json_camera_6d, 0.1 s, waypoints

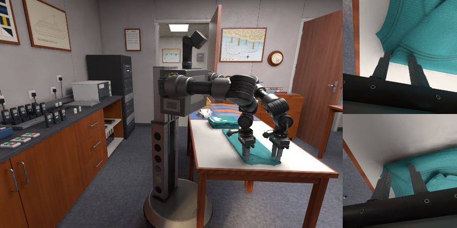R 410 231 958, 11 96 26, 5 -26 96, 36. L 572 233 953, -1 96 27, 5 -27 96, 35. Base. Camera 509, 0 -96 -27
{"right": {"position": [0.410, 0.231, 0.958], "rotation": [-0.992, 0.096, 0.081, 0.053, -0.263, 0.963], "gripper": 0.036}, "left": {"position": [0.572, 0.233, 0.953], "rotation": [-0.999, -0.020, 0.048, 0.052, -0.270, 0.962], "gripper": 0.035}, "base": [0.000, 0.000, 0.000]}

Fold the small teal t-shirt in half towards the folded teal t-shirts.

{"right": {"position": [0.411, 0.241, 0.963], "rotation": [-0.992, 0.095, 0.086, 0.052, -0.310, 0.949], "gripper": 0.036}, "left": {"position": [0.572, 0.245, 0.957], "rotation": [-0.999, -0.020, 0.048, 0.052, -0.314, 0.948], "gripper": 0.035}, "base": [0.000, 0.000, 0.000]}
